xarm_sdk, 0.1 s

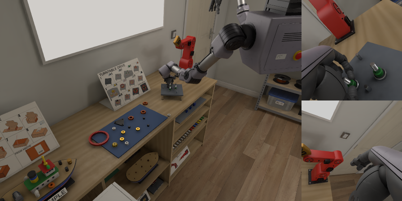R 622 38 644, 0 0 -100, 100 0 0, 96, tips 15 -12 123, 26 105 124, 5 106 125, -16 106 122, -40 102 103. L 594 348 65, 5 -3 -100, -83 56 -6, 3, tips 16 -33 108, 22 -57 109, 5 -44 66, -12 -41 59, -28 -39 53. Base. Camera -838 778 891, 82 -15 -54, -18 -98 0
right.set_servo_cartesian([621.7, 38.2, 644.5, 180.0, 0.0, 90.0])
right.set_gripper_position(850)
right.move_thumb(15.0, -12.0, 123.1)
right.move_index(25.9, 105.4, 124.4)
right.move_middle(5.0, 106.3, 125.3)
right.move_ring(-16.1, 106.2, 121.7)
right.move_little(-39.7, 102.0, 103.2)
left.set_servo_cartesian([594.3, 347.8, 65.0, -176.7, 0.0, -123.8])
left.set_gripper_position(25)
left.move_thumb(15.8, -32.7, 107.9)
left.move_index(21.8, -57.1, 109.3)
left.move_middle(5.0, -44.0, 65.9)
left.move_ring(-11.6, -41.4, 58.8)
left.move_little(-27.5, -39.3, 53.3)
base.move(0.0, 0.0, 0.0)

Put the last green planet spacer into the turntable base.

left.set_servo_cartesian([594.2, 347.9, 64.9, -176.7, 0.1, -123.8])
left.set_gripper_position(0)
left.move_thumb(15.8, -34.2, 107.4)
left.move_index(21.8, -55.6, 108.8)
left.move_middle(5.0, -44.1, 65.4)
left.move_ring(-11.7, -41.5, 58.4)
left.move_little(-27.8, -39.3, 52.8)
